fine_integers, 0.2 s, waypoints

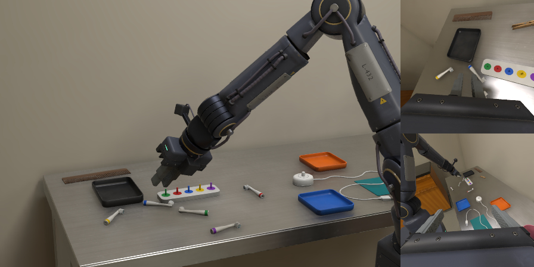R 350 -82 298, 23 86 -45, 94 -32 -13, 110. L 457 576 77, 50 40 -77, 23 -92 -33, 18. Camera -788 971 610, 89 -35 -31, -36 -93 1
34990,-8215,29767,-18437,-12144,-10067,11000,45735,57643,7691,-26335,-1876,-7797,1800

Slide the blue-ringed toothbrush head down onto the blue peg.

34988,-8230,29765,-18424,-12146,-10079,11000,46868,57371,7300,-25831,-6194,-8149,1800
